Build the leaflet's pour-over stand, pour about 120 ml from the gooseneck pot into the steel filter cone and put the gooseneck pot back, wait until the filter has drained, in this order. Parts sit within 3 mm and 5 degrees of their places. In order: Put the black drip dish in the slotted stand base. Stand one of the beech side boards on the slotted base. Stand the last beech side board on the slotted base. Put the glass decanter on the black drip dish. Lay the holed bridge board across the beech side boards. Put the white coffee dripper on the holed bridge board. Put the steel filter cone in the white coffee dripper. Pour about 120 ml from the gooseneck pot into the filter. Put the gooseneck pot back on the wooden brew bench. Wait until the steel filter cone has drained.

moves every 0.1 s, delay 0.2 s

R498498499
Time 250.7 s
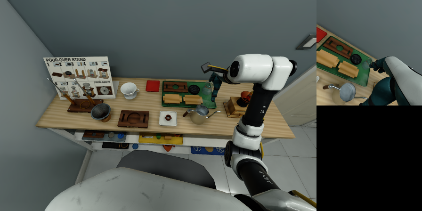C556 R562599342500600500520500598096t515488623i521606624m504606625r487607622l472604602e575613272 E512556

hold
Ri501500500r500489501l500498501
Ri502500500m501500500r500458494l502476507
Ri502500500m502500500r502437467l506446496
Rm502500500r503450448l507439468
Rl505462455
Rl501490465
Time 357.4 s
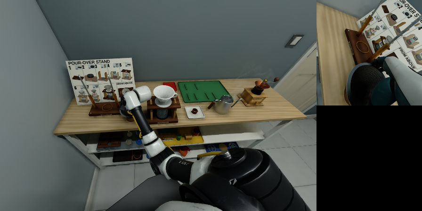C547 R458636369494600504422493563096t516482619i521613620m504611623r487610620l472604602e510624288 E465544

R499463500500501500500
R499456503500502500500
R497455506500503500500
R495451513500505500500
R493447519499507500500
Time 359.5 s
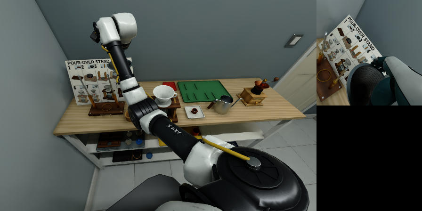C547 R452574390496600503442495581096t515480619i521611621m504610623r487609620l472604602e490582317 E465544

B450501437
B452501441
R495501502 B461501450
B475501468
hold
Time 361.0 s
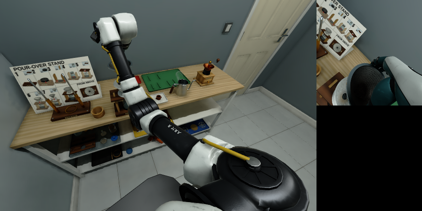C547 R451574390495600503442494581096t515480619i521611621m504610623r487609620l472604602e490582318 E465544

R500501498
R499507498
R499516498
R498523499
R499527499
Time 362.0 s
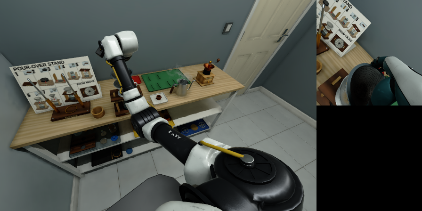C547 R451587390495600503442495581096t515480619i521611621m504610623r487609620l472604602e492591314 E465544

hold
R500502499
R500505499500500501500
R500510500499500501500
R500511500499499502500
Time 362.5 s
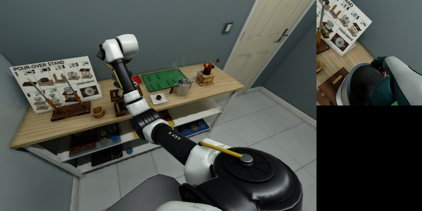C547 R451590390495600503442494581096t516480619i521611621m504610623r487609620l472604602e492592314 E465544

R499514499
R499514499t498506501
R499514498
R500511498
R500509498
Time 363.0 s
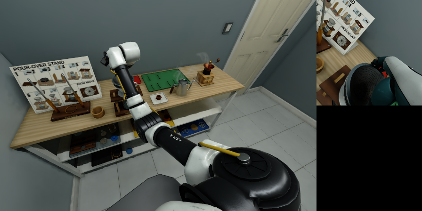C547 R451597391493600502441494581096t516480619i521611621m504610623r487609620l472604602e495596313 E465544

R500507499
R500503499
hold
hold
Rt497504501i499494502m500496501r501497501
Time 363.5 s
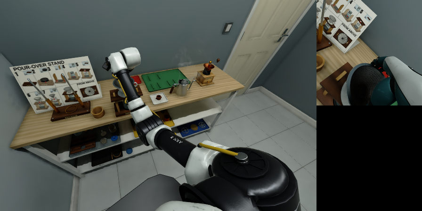C547 R451601391493600502441494581096t516481619i521611621m504610623r487609620l472604602e496599311 E465544

Rt499501501i500498501m500499501r500499500
Rt500499499i500501499m500501499r500501499l500501499
Rt502497499i500503498m500503498r500503498l500503498
Rt501496497i500505496m500505496r500505497l500506496
Rt500489493i500511492m500512491r500512492l499513490
Rt500493495r500510493l499512490
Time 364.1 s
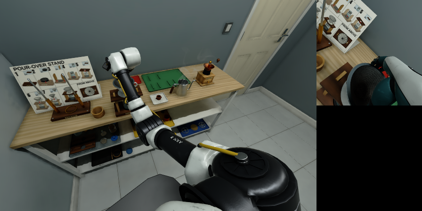C547 R451601391493600502441494581096t516479618i521613619m504612622r487611619l472605602e496599311 E465544

Rt499496496i500506496r500509494l499509492
hold
Rt499500500m500501500l500502498
hold
hold
hold
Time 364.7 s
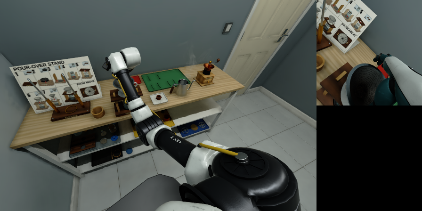C547 R451601391493600502441494581096t516470612i521624612m504624613r487624610l471620589e496599311 E465544

R500492498
R500484498500501500500t500504503i500495505m500494505r500494505l501497504
R504473499500503501500t500510507i500488509m500488509r500488509l501491508
R511469498499505502500t500511507i500487509m500488508r500487508l501490509
R524476499499509505500i500488507m500488507r500488507l500489509
R534488499499514508500t500504502i500492504m500494503r500494503
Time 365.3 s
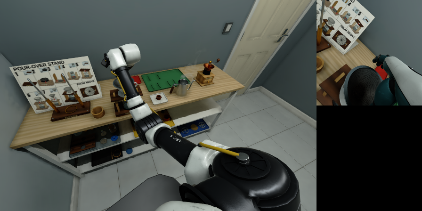C547 R451598391493600502442494581096t515472614i521622615m504621616r487621613l471619591e495597312 E465544

R541500499498517510500t500503501m500495502r500496502l500496503
R541503498497518510500t500505503m500498501
R540504498497517510500t500502501i500498501m500498501
R540504498498517510500t500504501i500496502m500497501
R540505498498517510500t500503501i500499500m500500501
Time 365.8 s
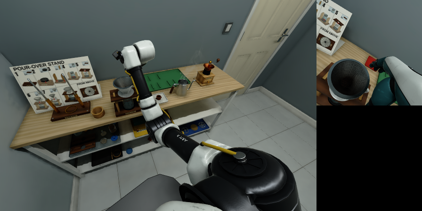C547 R467591391480598502464490593096t515484621i521606624m504607625r487607621l472605602e506602315 E465544

R540505498498517510500t500505502m500499500
R540505499498517510500t500501501i500503499m500501500
R541505499498517509500i500501500
R540506500498517509500
R539507501498518510500
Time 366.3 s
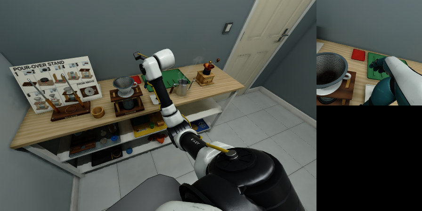C547 R486594391464593507495490599096t515489623i521605624m504605626r487607622l472604603e530611315 E465544

R537508503499517510500
R537509506500517510500
R536511509501517510500i500501500
R535513511502518510500
R533515514503518509500
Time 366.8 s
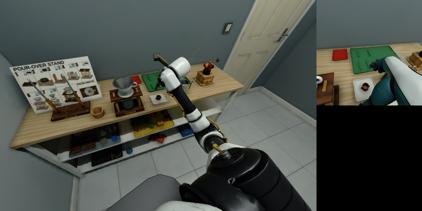C547 R505599394453586518526495596096t515488623i521605624m504606626r487607622l472604603e560610311 E465544

R532516517504518509500
R531517519505517509500
R531518519505517508500
R531519519506518508500
R531518519507518508500
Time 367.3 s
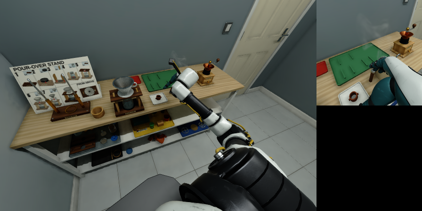C547 R522606403447576537554497584096t515488623i521605625m504606626r487607622l472604603e579604305 E465544

R531519519507518507500
R531518520507518506500
R530519520507518506500
R529518520508518506500
R529518520508518506500
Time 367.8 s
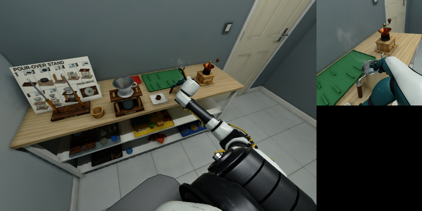C547 R536615413452566558575497566096t515488623i521605625m504606626r487607622l472604603e580607301 E465544

R528517518508517506500
R522513514507513504500
R515509509505509503500
hold
R502499500
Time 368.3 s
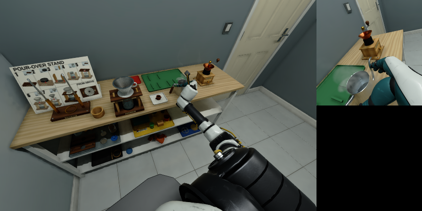C547 R552625424467552579592500539096t515488623i521605625m504606626r487607622l472604603e571612301 E465544

hold
hold
R500498499
R499500501500501500500
R499504503
R497509507500502500500
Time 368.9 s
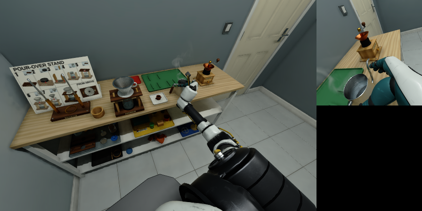C547 R554626426469550581593500536096t515488623i521605625m504606626r487607622l472604603e570613302 E465544

R496514511500502500500
R494515514500502500500
R494513513
R494509512500501500500
R495506512
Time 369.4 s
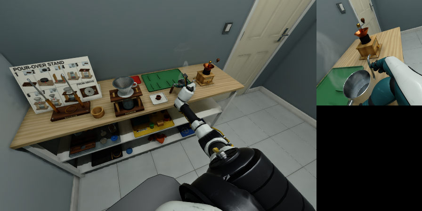C547 R553632431471550582594500533096t515488623i521605625m504606626r487607622l472604603e561614305 E465544

R496505511
R497504510
R497503506
R498500502
hold
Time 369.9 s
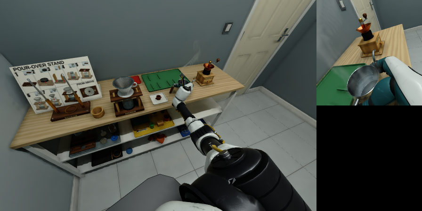C547 R551636437472550582595500533096t515488623i521605625m504606626r487607622l472604603e553613310 E465544

hold
Rt500504502i500495501m500495500r500495500l500496502
Ri500495501
Ri500498500r500495500l500496502
Ri500505499m500496500r500495500l500495502
Rt499500500m500496500r500495500l500495502
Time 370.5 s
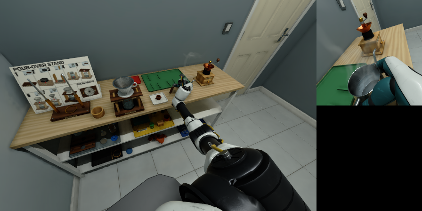C547 R550637438472550582595500532095t515490624i521599626m504602626r487603622l472599605e551613311 E465544

Rm500496500r500495500l500494502
Rm500496500r500495500l499494501
Rm500496500r500495500l499497500
Rt501500500m500496499r500495500l499503499
Rm500496499r500495500
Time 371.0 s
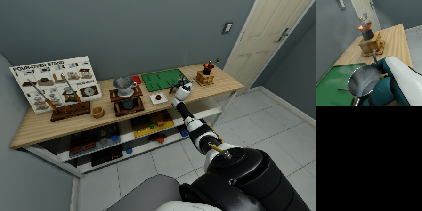C547 R550637438472550582595500532093t514491624i521602626m504596626r487595622l473587610e551613311 E465544

Rt500503501m500501500r500501500l499509497
Rt500516503i500495501m500497500
Rt501531504i499487503m500493500
Rt502539502i499483503m500488500r500495501
Rt501535501m500487499r501492501l500502499
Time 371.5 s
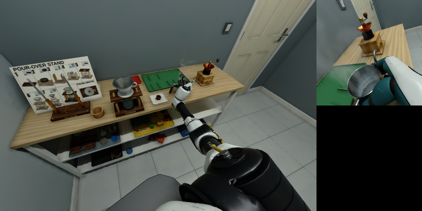C547 R550637438472550582595500533089t515493625i521600626m504595625r487594621l473592608e551613311 E465544

Ri500486502m500486499r501491500
hold
Rm500486499
hold
hold
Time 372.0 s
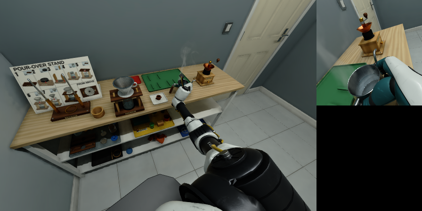C547 R550637438472550582595500533081t515498626i521595627m504594625r488594621l473592608e551613311 E465544

R501495499
R500490499500500500500i500489501r500493501
R500480498
R498468498r501491500
R496459495501498500500
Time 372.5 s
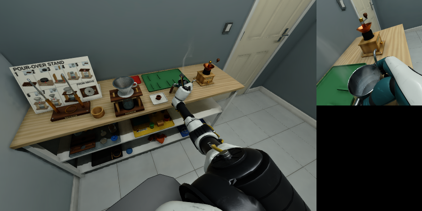C547 R551637438472551582595500532081t515498626i520594627m504595625r487594621l473592608e552613311 E465544

R492454490501495500500
R486454485500492500500
R482455482500490501500
R479457481500489501500
R479456480500488500500
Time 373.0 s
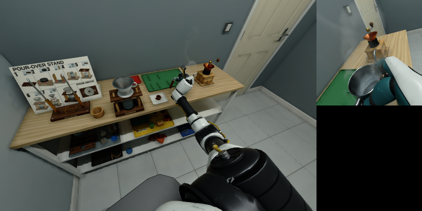C547 R547619434467550580593500538080t514499626i520593627m503595625r487594621l473593608e559611309 E465544

R478456480499487500500
R479457480499488501500t503532500i500491501m501485499r501492501
R479456480500488501500
R479457479500488501500
R478458479500488500500
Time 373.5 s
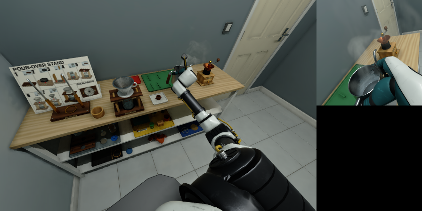C547 R537600425452550572583501555080t514499626i520593627m503595625r487594621l473593608e569607309 E465544

R477459478500487500500
R474461477500487501500
R472466474499487501500
R468473472499487501500
R467480470499487500500
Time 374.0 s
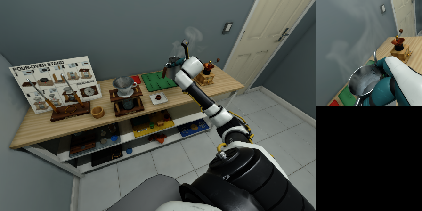C547 R525581415438550560570502571079t514500626i520593627m504595625r487594622l473593608e578598311 E465544

R465487469499487500500
R464492468500487500500
R463495468500487501500
R463496468499488500500
R463496468499488500500
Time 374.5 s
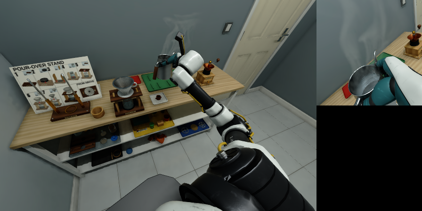C547 R508573400426550544553503585079t515500626i520593627m504595625r487594622l473593608e577598312 E465544

R462497467499488500500
R463497468500488500500
R463497468500488501500
R463497468499488501500
R463496468499488500500t502530500i501491502r500491500
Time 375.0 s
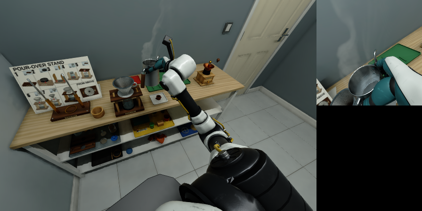C547 R490573384418551528535504594079t515500626i520593627m504595625r487594622l473594608e559611311 E465544

R463496468499488500500
R463497467500488500500
R463497467499488500500
R464498468499488500500t502531501i500488502m500487499r501493501
R466504470499487500500
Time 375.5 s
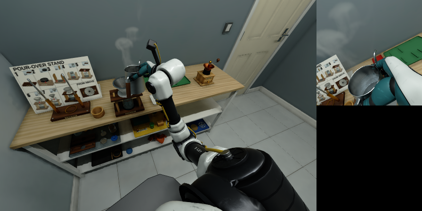C547 R472573368414550510515505599081t514499625i521595627m504594625r486593622l473594608e530619304 E465544

R470512474499487500500
R479519482499488500500
R489521490500491500500
R497518496500494500500
R500511498500496500500
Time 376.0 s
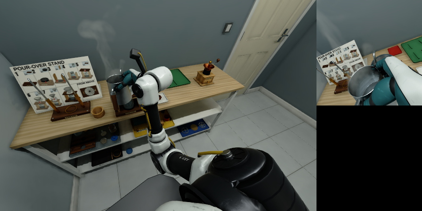C547 R457578354414550491494506600082t513497625i521595627m504593626r486592622l473594608e511622293 E465544

R500504498
Rt505533501i500489501
R499497498499500500500
hold
hold
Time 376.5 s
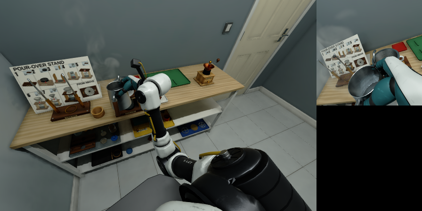C547 R456585353415550486487506599082t513497625i521596627m504593626r486592622l473594608e517625290 E465544

hold
R500496499498500500500
R500495501496500500500
R500494503493500500500
R500493505490500500500
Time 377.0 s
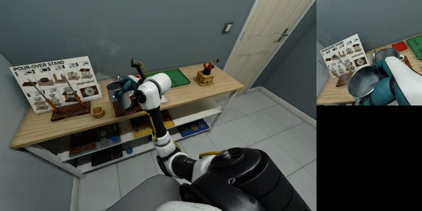C547 R456584353415550485487508599082t514497625i521596627m504592626r486592622l473594608e517625291 E465544

R499492507488500500500
R499492508488500500500
R499491506489500500500
R500491503490500500500
R500491501490500500500
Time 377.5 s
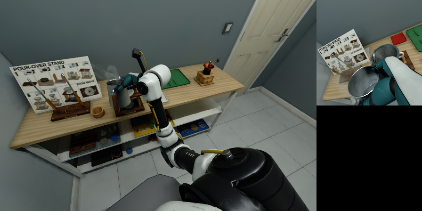C547 R455582356415547477487524596082t514497625i521596627m504592626r486592622l473594608e521620300 E465544

R500492500490500499500
R500491500491500499500
R499491501491500499500t505533501i499488502m500489499r502494500
R499491502491500499500
R499491501491500499500
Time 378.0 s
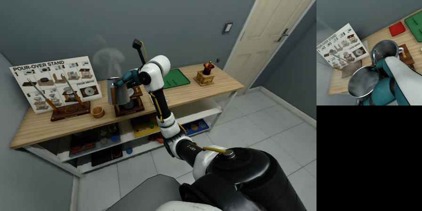C547 R455579358415543469487540591082t514497625i521596627m504593626r486592622l473594608e523616308 E465544

R500492501491500499500
R500492501491500499500t502537500i500486502m501490499r500497500l499500500
R500493502492500499500
R500494501494500499500
R500495500
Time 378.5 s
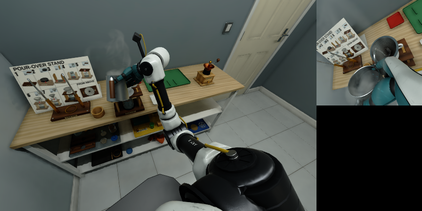C547 R455577359416539463488554583082t514497625i520596627m503593626r487592622l473593608e523611314 E465544

hold
hold
hold
R500497498499500500500
hold
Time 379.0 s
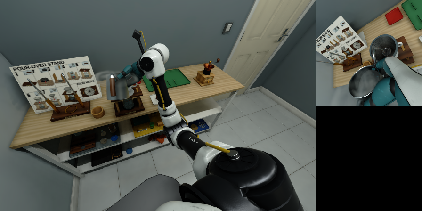C547 R455576359416537461489558581082t511498625i520596627m504593626r487594622l472592608e523609315 E465544

hold
hold
hold
hold
hold
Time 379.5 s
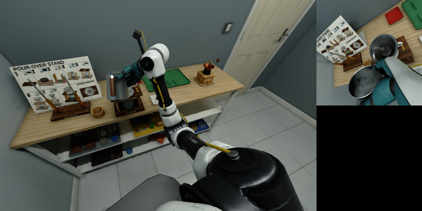C547 R455576359416537461489558580082t511498625i520596627m504593626r487594622l472592608e523609316 E465544

hold
hold
hold
hold
hold
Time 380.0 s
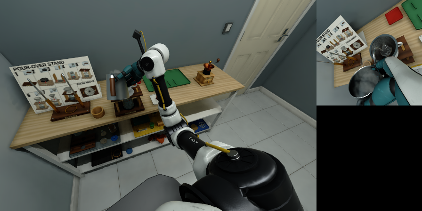C547 R455576359416537461489558580082t511498625i520596627m504593626r487594622l472592608e523609316 E465544

hold
hold
hold
hold
hold
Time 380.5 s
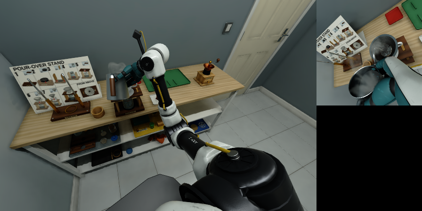C547 R455576359416537461489558580082t511498625i520596627m504593626r487594622l472592608e523609316 E465544

hold
hold
hold
hold
hold
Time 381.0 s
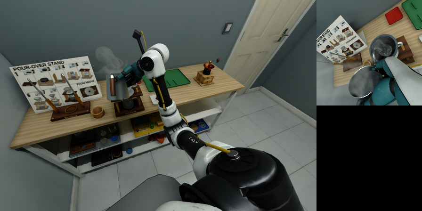C547 R455575359416537461489558580082t511498625i520596627m504593626r487594622l472592608e523609316 E465544

hold
hold
hold
hold
hold
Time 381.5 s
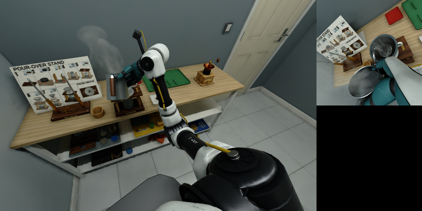C547 R455575359416537461489558580082t511498625i520596627m504593626r487594622l472592608e523609316 E465544

hold
hold
hold
hold
hold
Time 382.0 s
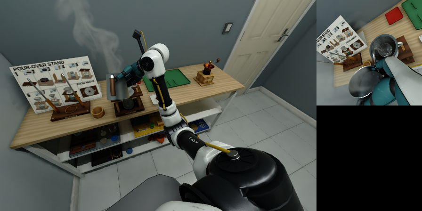C547 R455575359416537461489558580082t511498625i520596627m504593626r487594622l472592608e523609316 E465544

hold
hold
hold
hold
hold
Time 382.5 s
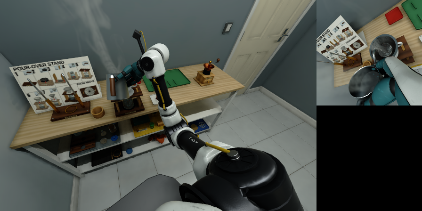C547 R455575359416537461489558580082t511498625i520596627m504593626r487594622l472592608e523609316 E465544

hold
hold
hold
hold
hold
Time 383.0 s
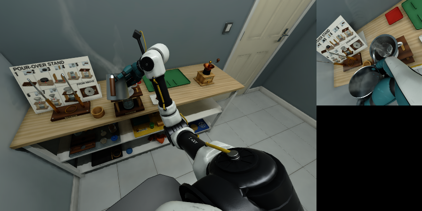C547 R455575359416537461489558580082t511498625i520596627m504593626r487594622l472592608e523609316 E465544

hold
hold
hold
hold
hold
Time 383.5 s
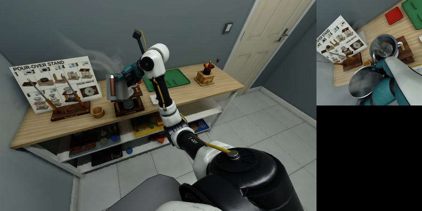C547 R455575359416537461489558580082t511498625i520596627m504593626r487594622l472592608e523609316 E465544

hold
hold
hold
hold
hold
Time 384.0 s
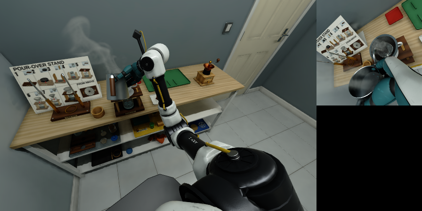C547 R455575359416537461489558580082t511498625i520596627m504593626r487594622l472592608e523609316 E465544

hold
hold
hold
hold
hold
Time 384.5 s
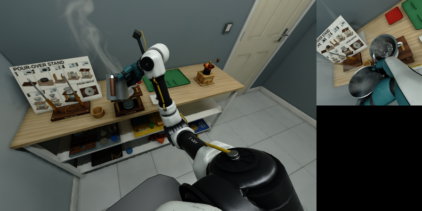C547 R455575359416537461489558580082t511498625i520596627m504593626r487594622l472592608e523609316 E465544

hold
hold
hold
hold
hold
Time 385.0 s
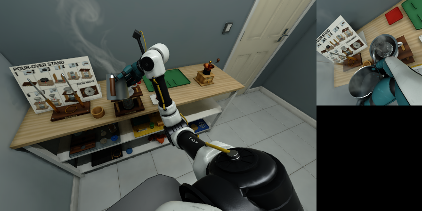C547 R455575359416537461489558580082t511498625i520596627m504593626r487594622l472592608e523609316 E465544

hold
hold
hold
hold
hold
